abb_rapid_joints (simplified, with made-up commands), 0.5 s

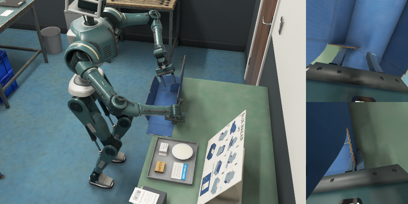R joints 61 35 -79 61 107 -65 -78, 540 -160 818, -4 56 -82, 100 5 -2, 2. L joints 78 45 -106 114 51 -54 -3, 454 118 860, 37 -24 -90, -93 -11 -35, 60. Torso joints 424. Base. Camera 710 -1486 2080, -17 74 -65, 98 22 -1
T_ROB_R: MoveAbsJ [61.5,34.7,-78.5,61.1,107.4,-64.8,-78.5], v10, fine, tool0;
T_ROB_R: g_MoveTo 2.4;
T_ROB_L: MoveAbsJ [78.2,44.5,-105.8,113.7,51.2,-53.5,-3.2], v10, fine, tool0;
T_ROB_L: g_MoveTo 59.9;
Set_torso [424.0];
Set_base [0.0,0.0,0.0];

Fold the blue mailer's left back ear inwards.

T_ROB_R: MoveAbsJ [60.8,34.1,-78.9,60.5,106.7,-63.6,-78.2], v20, fine, tool0;
T_ROB_R: g_MoveTo 0.0;
T_ROB_L: MoveAbsJ [79.6,25.0,-105.6,101.0,52.2,-68.9,-0.9], v200, fine, tool0;
